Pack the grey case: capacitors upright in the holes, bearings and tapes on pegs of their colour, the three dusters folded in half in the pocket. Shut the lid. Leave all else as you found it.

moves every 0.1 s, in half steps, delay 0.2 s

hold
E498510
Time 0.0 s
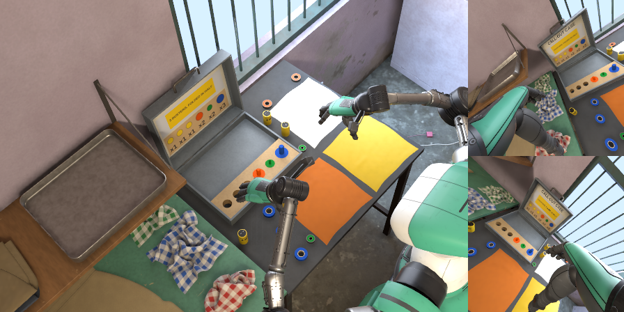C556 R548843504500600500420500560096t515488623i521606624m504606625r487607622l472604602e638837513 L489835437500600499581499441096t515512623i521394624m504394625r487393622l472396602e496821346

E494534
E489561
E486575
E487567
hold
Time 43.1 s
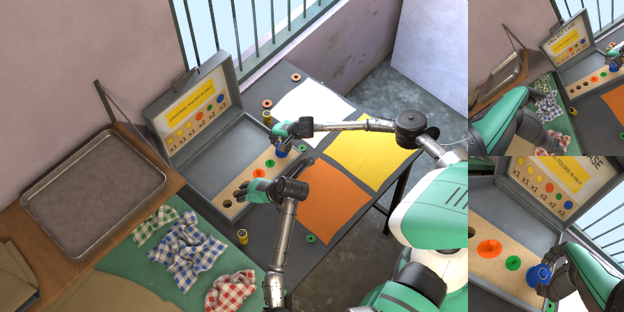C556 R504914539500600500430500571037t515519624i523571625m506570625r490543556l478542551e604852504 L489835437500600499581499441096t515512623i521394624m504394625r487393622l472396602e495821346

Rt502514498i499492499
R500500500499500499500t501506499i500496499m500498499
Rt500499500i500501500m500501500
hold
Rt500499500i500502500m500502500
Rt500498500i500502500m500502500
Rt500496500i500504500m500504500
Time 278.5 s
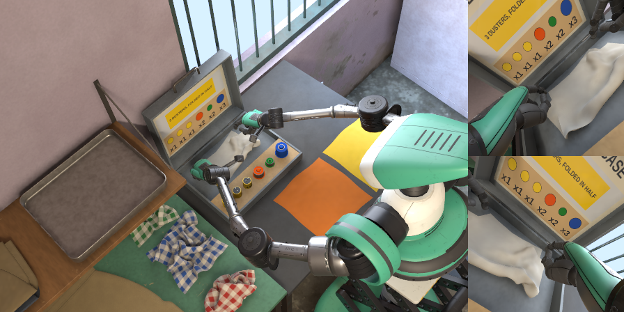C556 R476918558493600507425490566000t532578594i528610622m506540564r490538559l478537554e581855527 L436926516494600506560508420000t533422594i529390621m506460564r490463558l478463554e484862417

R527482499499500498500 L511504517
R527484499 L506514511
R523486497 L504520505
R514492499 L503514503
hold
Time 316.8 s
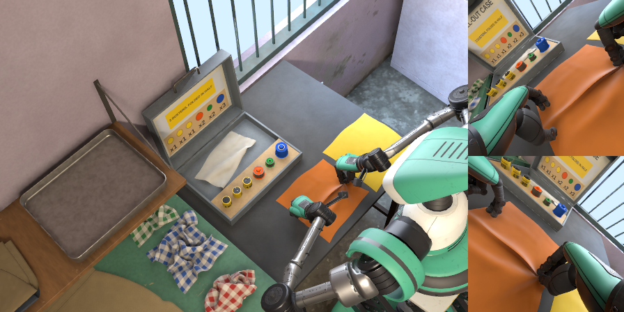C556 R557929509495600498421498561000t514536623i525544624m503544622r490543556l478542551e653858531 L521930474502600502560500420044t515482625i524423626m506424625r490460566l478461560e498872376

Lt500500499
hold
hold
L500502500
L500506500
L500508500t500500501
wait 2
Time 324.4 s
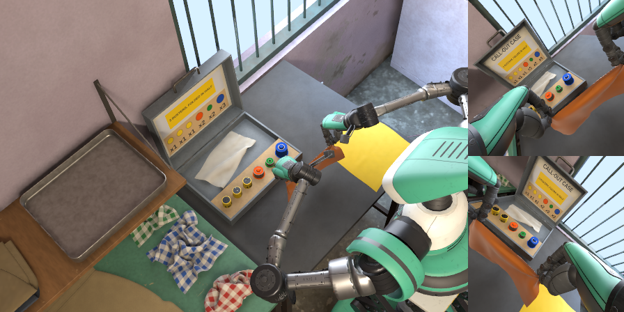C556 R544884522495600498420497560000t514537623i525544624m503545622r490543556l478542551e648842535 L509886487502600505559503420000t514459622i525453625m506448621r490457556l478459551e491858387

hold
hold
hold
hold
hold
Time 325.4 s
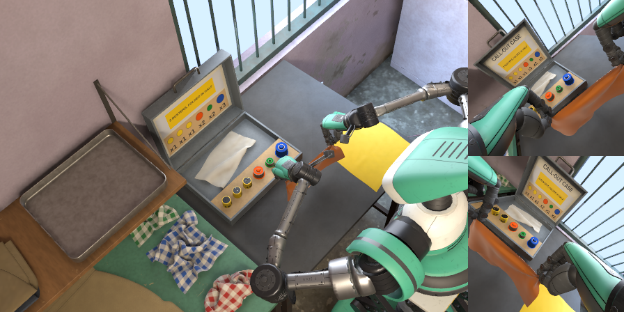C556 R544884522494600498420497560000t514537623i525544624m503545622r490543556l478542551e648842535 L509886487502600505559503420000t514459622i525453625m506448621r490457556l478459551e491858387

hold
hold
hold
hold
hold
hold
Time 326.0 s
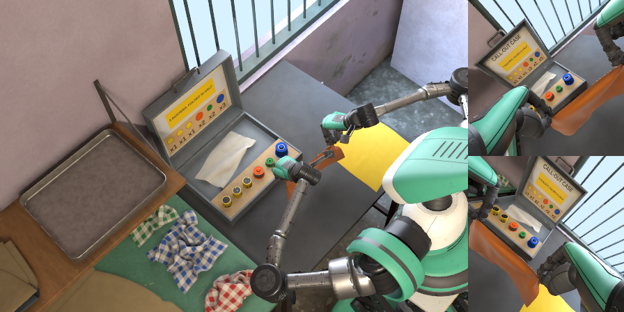C556 R544884522494600498420497560000t514537623i525544624m503545622r490543556l478542551e648842535 L509886487502600505559503420000t514459622i525453625m506448621r490457556l478459551e491858387

hold
hold
R490486504503500500500 L490488504501500501500
R478474509504500502500 L480474511503500503500
R471468513504500504500e474484502 L471468513504500504500
R464468514504500504500 L467468514504500504500i494513494
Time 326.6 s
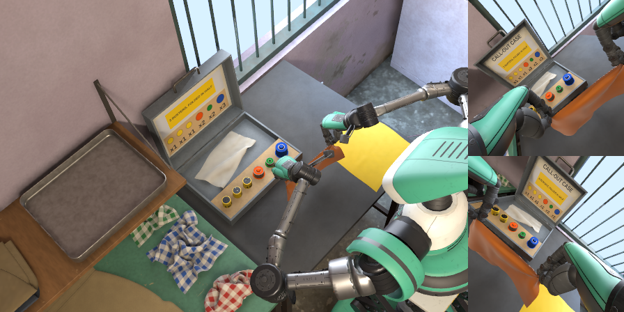C556 R543882522494600499420496560000t514537623i525544624m503545622r490543556l478542551e646841536 L508884487501600506559504420000t514459622i525453625m506448621r490457556l478459551e491857387

R461472514504500504500 L461470514504500504500e494482500
R458478514505500506500 L458476517505500506500
R454484515505500506500 L453486517505500506500
R451490515504500504500 L453490517507500505500
R448494515504500504500 L451494515
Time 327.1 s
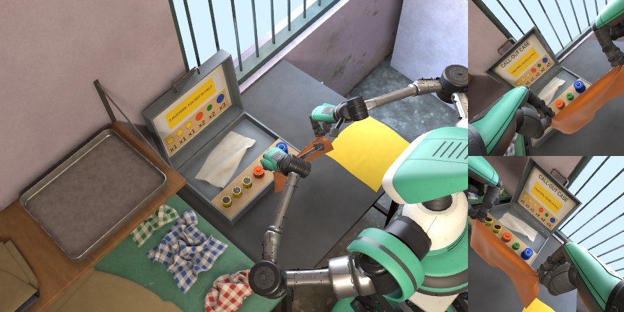C556 R533875526490599503421490560000t514537623i525544624m503545622r490543556l478542551e637839536 L498877492497599510559510420000t514459622i525454624m506448621r490457556l478459551e490853388

R448496515505500506500 L450498514504500504500
R451498512505500506500 L450498514504500504500
R453500511504500504500 L453498511504500504500
R457500510503500503500 L457498510504500504500
R464498509503500503500 L463498507
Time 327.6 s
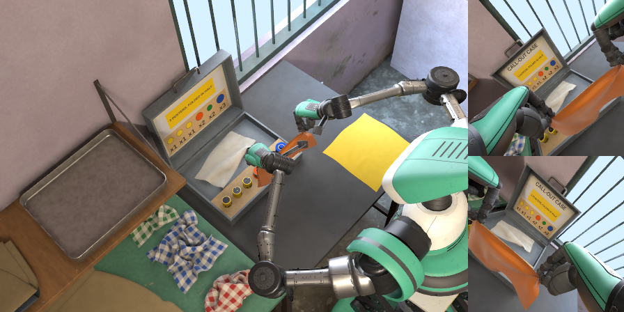C556 R519874530487599506421485560000t514537623i525544624m503545622r490543556l478542551e626839535 L484876496494599513559514420000t514459622i525454624m506448621r490457556l478459551e490853388

R480498505 L479498503
R493498501 L493498501501498501500
hold
R501498499501500501500 L501500499501500501500
hold
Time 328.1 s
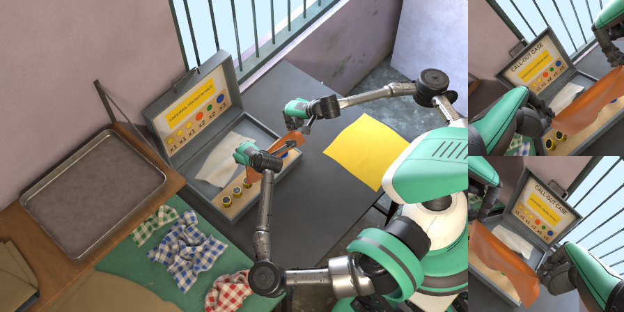C556 R512874532485599508421484559000t514537623i525544624m503545622r490543556l478542551e622839534 L477876498492599515559517421000t514459622i525454624m506448621r490457556l478459551e490853388

hold
hold
R501500501
hold
hold
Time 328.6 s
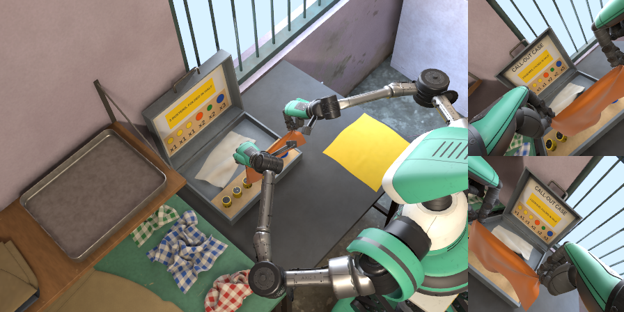C556 R512874532485598508421483559000t514537623i525544624m503545622r490543556l478542551e622839534 L477876498492598516559518421000t514459622i525454624m506448621r490457556l478459551e490853388

hold
B504501500
B512502500
B521502499
B526503499
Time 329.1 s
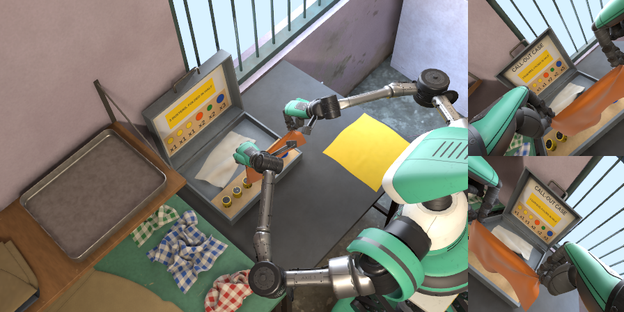C556 R512874532484598508421483559000t514537623i525544624m503545622r490543556l478542551e620839535 L477875498491598516559518421000t514459622i525454624m506448621r490457556l478459551e488853389

L496504504499500499500 B528504499
L500500500 B527504499
B523503499
B515502499
hold
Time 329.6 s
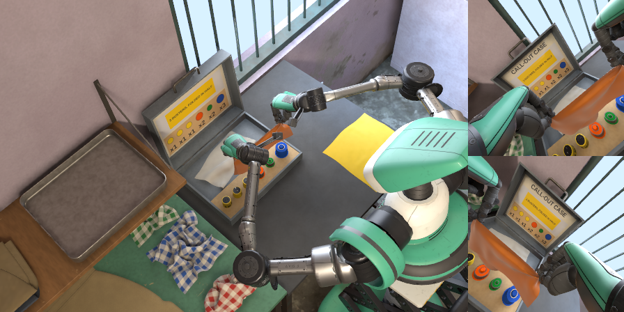C556 R500874542485599508422483560000t514537623i525544624m503545622r490543556l478542551e610839544 L466876507492598515558517421000t514459622i525454624m506448621r490457556l478459551e477853398

hold
hold
hold
hold
hold
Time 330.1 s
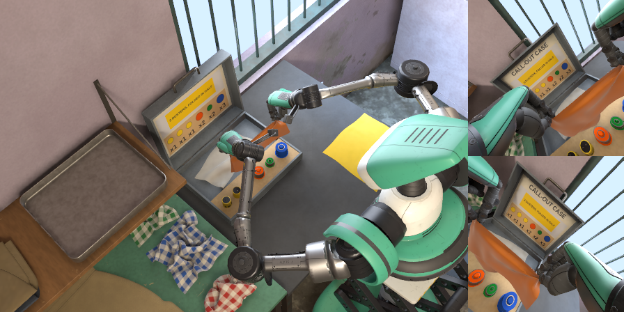C556 R499874543485598508422483560000t514537623i525544624m503545622r490543556l478542551e609839545 L464875509492598516558517421000t514459622i525454624m506448621r490457556l478459551e476853399

hold
hold
hold
hold
hold
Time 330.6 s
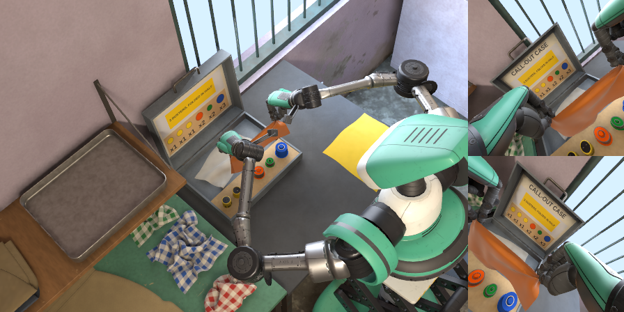C556 R499874543485598508422483560000t514537623i525544624m503545622r490543556l478542551e609839545 L464876509492598516558517421000t514459622i525454624m506448621r490457556l478459551e476853399

hold
hold
hold
E501495
E507479
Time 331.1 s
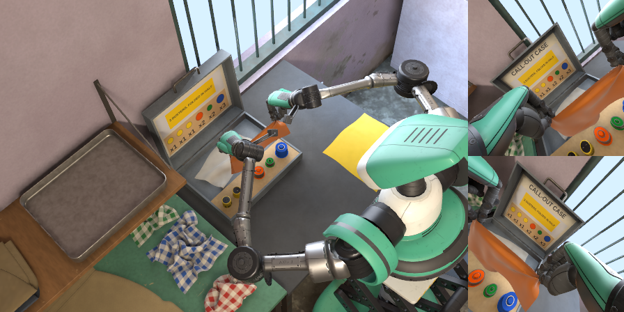C556 R499874543485598508422483560000t514537623i525544624m503545622r490543556l478542551e609839545 L464876509492598515558517421000t514459622i525454624m506448621r490457556l478459551e476853399

E514461
E517453
E513464
hold
hold
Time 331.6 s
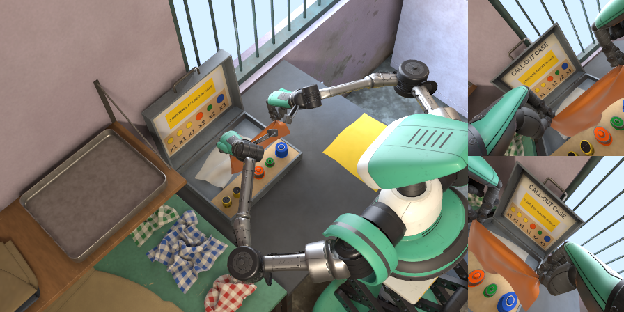C556 R499874543485598508422483560000t514537623i525544624m503545622r490543556l478542551e609839545 L464876509492598515558517421000t514459622i525454624m506448621r490457556l478459551e476853399

hold
hold
hold
hold
hold
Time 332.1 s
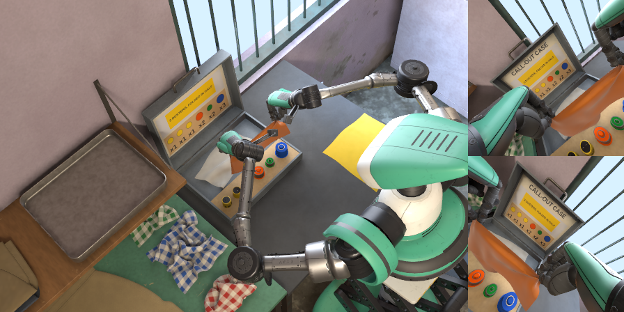C556 R499874543485598508422483560000t514537623i525544624m503545622r490543556l478542551e609839545 L464876509492598515558517421000t514459622i525454624m506448621r490457556l478459551e476853399

hold
hold
R488500504501500502500 L488500504501500502500
R475500510503500503500 L475500510503500503500
R466500515503500503500 L466500515503500503500
R461500516504500505500 L463498517503500503500
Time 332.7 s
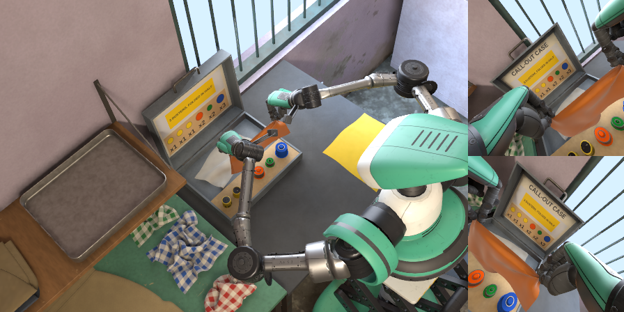C556 R497874544484598509422482560000t514537623i525544624m503545622r490543556l478542551e607839544 L462876510491598516558518421000t514459622i525454624m506448621r490457556l478459551e476853400

R460500517505500503500 L461498519505500503500
R461500519505500503500 L461500519505500503500
R458498521505500506500 L460500520505500506500
R456500523505500506500 L456498523505500506500
R455500524505500506500 L455498524505498506500
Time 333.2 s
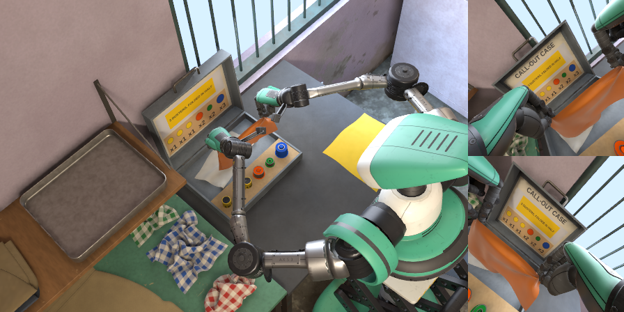C556 R487874549481597512422478559000t514537623i525544624m503545622r490543556l478542551e598840542 L452876515489597519557522421000t514459622i525454624m506448621r490457556l478459551e476854404

R456500525505500506500 L455500527507498505500
R456502528505500506500 L456500528507500505500
R456502531505500506500 L456500531505500506500
R452506534507500505500 L452502534505500506500
R452510536507500505500 L451508535505500506500e507492538
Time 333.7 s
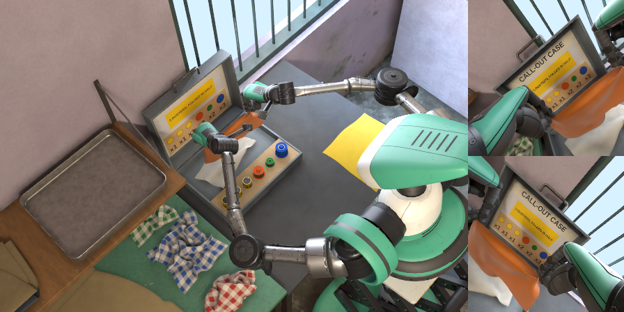C556 R474875556477596516423472558000t514537623i525544624m503545622r490543556l478542551e589840537 L440876522484596523557528423000t514459622i525454624m506448621r490457556l478459551e478854411

R452514536505500506500 L451514535507500505500e509492539
R452516534506500508500 L455516534507500505500
R460518527506500508500 L462520529505498506500
R469520522505500506500 L469522522505498506500
R478524518504500505500 L480526516504500505500
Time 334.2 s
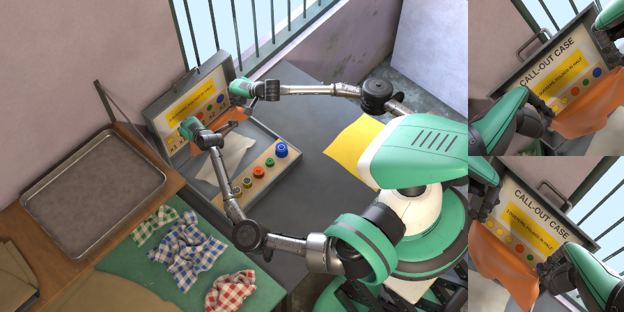C556 R461878566473594520425466556000t514537623i525544624m503545622r490543556l478542551e576842528 L427880532480594528555534424000t514459622i525454624m506448621r490457556l478459551e481852422

R486528511 L488528510
R492534506 L492534506501500502500
R494538505 L495538507
R497538505 L495540504
R498536501 L498536501
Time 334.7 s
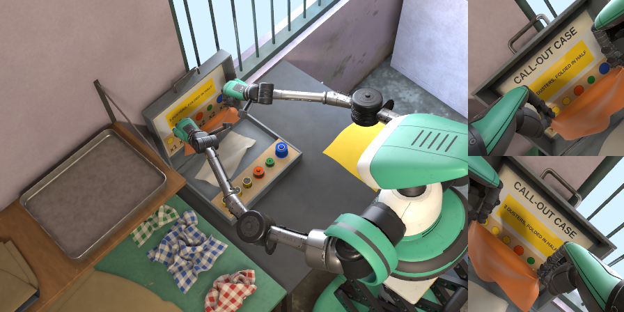C556 R457887569471593522425463556000t514537623i525544624m503545622r490543556l478542551e570845521 L422888535478593529555537425000t514459622i525454624m506448621r490457556l478459551e483854427

R500522500 L500522500
R500506500503500500500
hold
hold
R501498502
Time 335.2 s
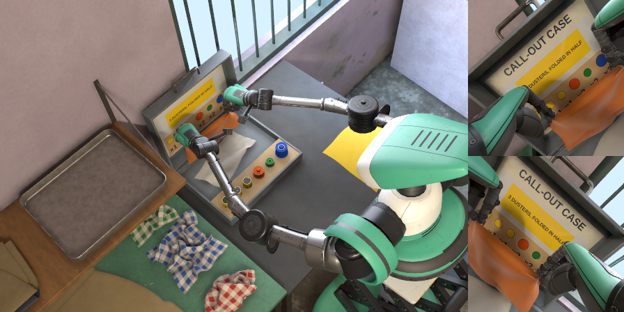C556 R456893570471593523425463555000t514537623i525544624m503545622r490543556l478542551e569847518 L422894536478593529554537425000t514459622i525454624m506448621r490457556l478459551e485856428

hold
hold
hold
hold
hold
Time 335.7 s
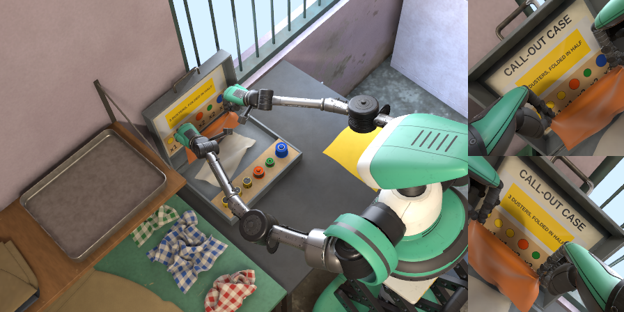C556 R456893570471593523425463555000t514537623i525544624m503545622r490543556l478542551e569847519 L422894536478593529554537425000t514459622i525454624m506448621r490457556l478459551e485856428

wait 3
R502506499 L502506499
R502514499 L502514499
R503518497 L503518497
R502518496 L505518496
R506516492 L506516492
R511516488 L510514490
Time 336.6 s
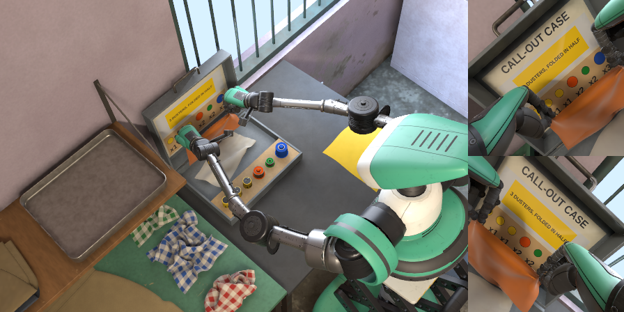C556 R457896570471593523425463555000t514537623i525544624m503545622r490543556l478542551e569849518 L422898535478593529555537425000t514459622i525454624m506448621r490457556l478459551e485858428

R512518490 L510518490
R509522492 L509522492501500502500
R505524496 L506524495
R503526497500500503500 L502526496
R503526495 L502526496
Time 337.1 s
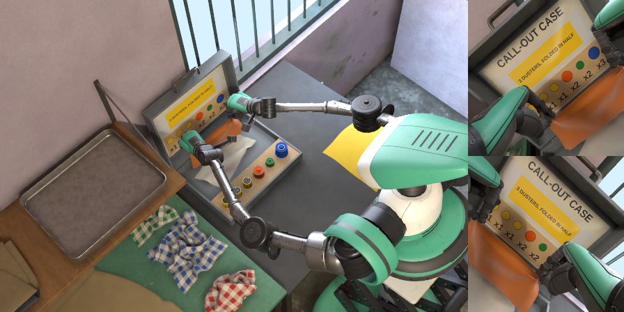C556 R459902567470593523426462555000t514537623i525544624m503545622r490543556l478542551e572851521 L425904533477593530554538425000t514459622i525454624m506448621r490457556l478459551e485862424

R505524493 L506524495
R508522491499500498500 L509520492
R512518490497500497500 L511518488499500498500e496504485
R516516487497500497500 L514518486497500497500
R517516483497500497500 L517516483496500495500
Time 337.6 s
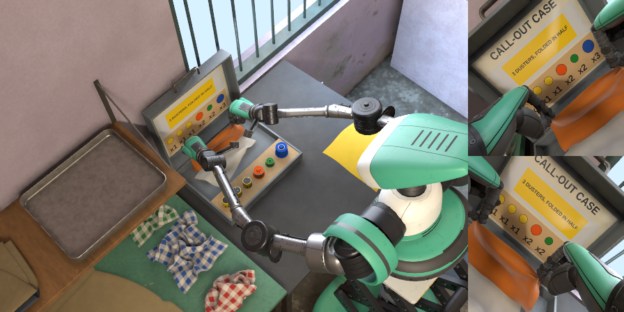C556 R461908566470593522426463556000t514537623i525544624m503545622r490543556l478542551e574854522 L426909531477593530554537425000t514459622i525454624m506448621r490457556l478459551e485864422

R520518481496500495500 L518516480496500495500
R519516479 L520514481497500497500
R519514479497500497500 L522514480497500497500
R522514480496500495500 L519514479496500495500
R521514478495500497500 L519514479
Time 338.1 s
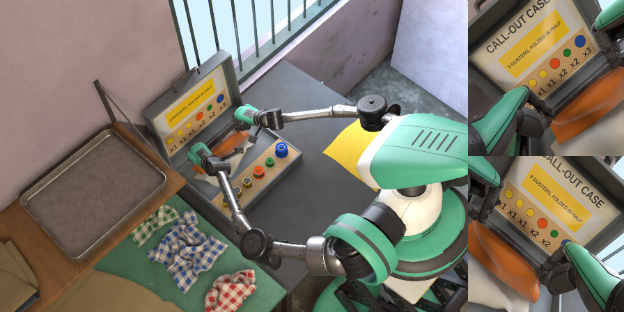C556 R466913561473594520425466556000t514537623i525544624m503545622r490543556l478542551e580856527 L431914526480594527556533424000t514459622i525454624m506448621r490457556l478459551e484867416

R519516482496500495500 L519516482496500495500
R517514483496500495500 L517516483493500495500
R517514483495500494500 L517514483493500495500
R517514483493500495500 L517514483495500494500
R516514485493500495500 L516512485495500494500
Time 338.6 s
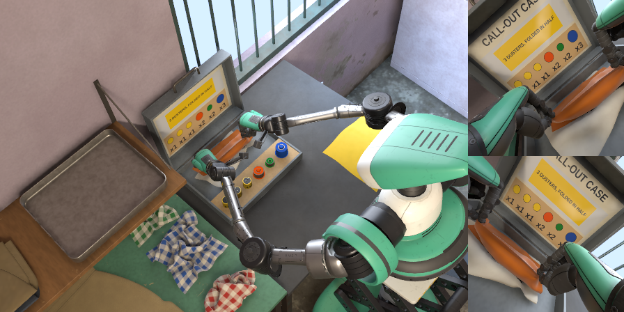C556 R471917555477596516423472558000t514537623i525544624m503545622r490543556l478542551e584858529 L436918521484596523557528423000t514459622i525454624m506448621r490457556l478459551e484869411

R514512486495500494500 L514512486495500494500
R514512486495498494500 L514512486493500495500
R514510486495500494500 L514512486493500495500
R514510486495500494500 L514510486495500494500
R513510487493500495500 L513510487496500495500
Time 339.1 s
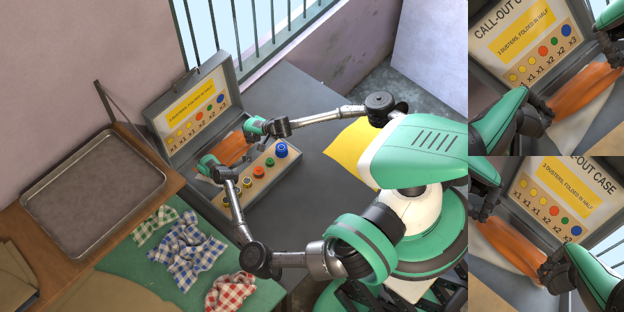C556 R475921551482598511422479559000t514537623i525544624m503545622r490543556l478542551e586858531 L441922517490598517558520421000t514459622i525454624m506448621r490457556l478459551e483870408

R512510490495500497500 L511508488496500495500
R511508488496500495500 L511508488496500495500
R510508490 L510508490
R505504493499500498500 L506504495499502498500
R503500497
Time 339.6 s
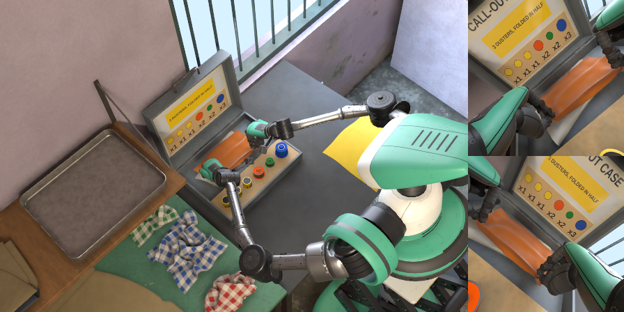C556 R478923548486599508421484560000t514537623i525544624m503545622r490543556l478542551e587859531 L443924514493599515559516421000t514459622i525454624m506448621r490457556l478459551e483870406

L500498500
hold
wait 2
R502500499t503521491i496493496m502495497r500500501l500500501 L502500499t504483493i495509496m500503499
R503500497499500498500t502509497i498503500m502505500r500499502l500500503 L503500497497498500500t503495498i498499499m500496501r499500503l500501501
R505502496t501495501i500515502m502516503r500499505l500499505 L503500495t502509502i499485501m500488503r500503506l501502505
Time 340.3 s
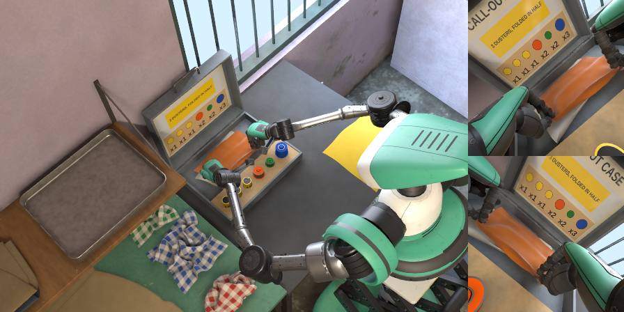C556 R478923548486599507421484560000t514537623i525544624m504545622r490543556l478542551e588859532 L444924514493599515558516420000t514459622i525454624m506448622r490457556l478459551e483870406

R503500497499500498500t500489502i500519502m501519503r500498505l501498504 L503500497499500498500t501514503i499482502m500487504r500502505l501502508
Rt500486502i499517500m501518502l500499503 Lt502516503i499480500m500489503
Rt500492501m500509501r500500502 Lt500509501i499488499m500495501r500500502
Rt500498500i499504500m500502500r500500502l500500502 Lt500502500i499496499r500500502
Rr500500502 Lr500500502l500500501
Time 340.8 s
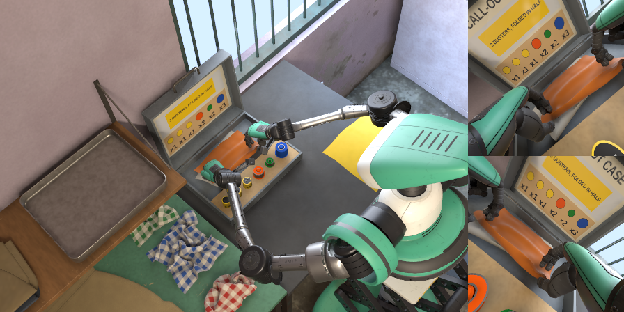C556 R479923547487599506421486560025t515527624i524566625m506567625r490541562l478540556e588859532 L444925513494599513559514420025t515473624i524433625m506434626r490459562l479461559e483870406

Rr500500502l501500502 Li500501501r500500502
Rr500500502 Lr500500502
R502498499l501500501 L502498499
R502488499499500498500r500499501l500499501 L502486499499500498500r500500501
R502474499497500497500r500499501e504496505 L502474496497500497500
R503464497496500498500l500499501e505490506 L503466497497500497500e489480499
R505464496495500497500e505486509 L505464496496500495500
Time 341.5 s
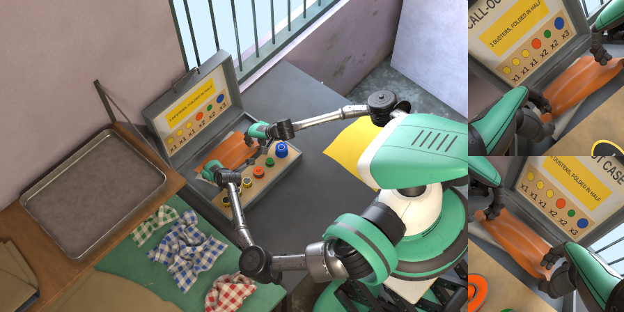C556 R479922547488599506421487560025t515527624i524567625m506567625r490541565l478540559e588858532 L444923513495599513559513420025t515473624i523434626m506433625r490460566l479461560e483869405

R506460498 L503458495
R510462497497500497500 L502460490496500498500
R514458501497500497500 L499458486496500498500
R517458502497500497500 L499458483497500497500
R523460502497500497500 L496460480497500497500
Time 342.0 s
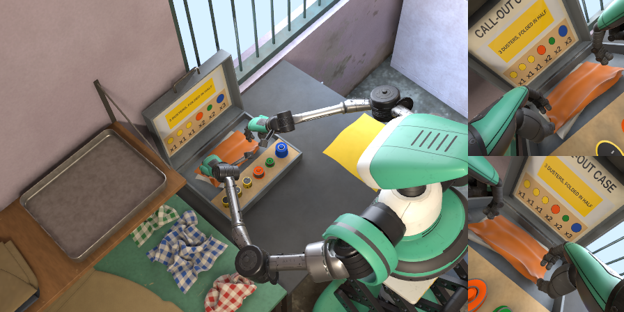C556 R481912546490599502421490560025t515527624i524567625m506567625r490540566l478539560e591854535 L445913511497600510560509420025t515473624i523434626m506433625r490460566l479461560e480864403

R525460505497500497500 L494462477
R525464508 L494464474497500497500
R525468508497500497500 L491468474
R523472507 L493472475
R521478506 L492478478499502498500
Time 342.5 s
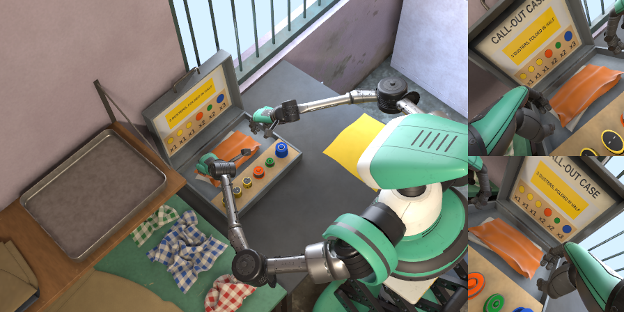C556 R487902548492600501421493561025t515527624i524567625m506567625r490540566l478539560e596849539 L444903505500600508560506420025t515473624i523434626m506433625r490460566l479461560e478861398

R514488504 L497486487
L499494496499500498500
R500498500
hold
hold
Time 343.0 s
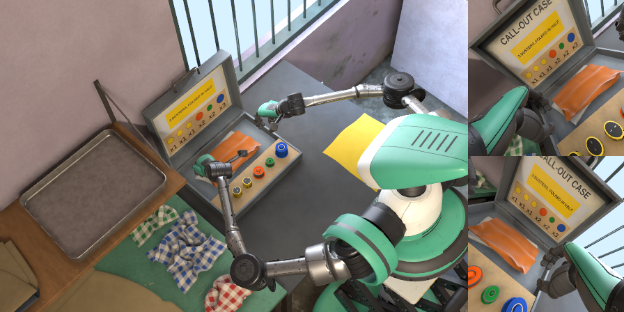C556 R491898549493600500421494561025t515527624i524567625m506567625r490540566l478539560e599848541 L443899501501600507559505420025t515473624i523434626m506433625r490460566l479461560e478859396

hold
R491502492t500494500i500505500m500506500 L501496486t500506500i500494500m500495500
R480504485501502502500t500492500i500508500m500508500 L501492473t500510500i500490500m500490500
R475504482504504502500 L501490463
R474504480504504502500 L504490461m500495500
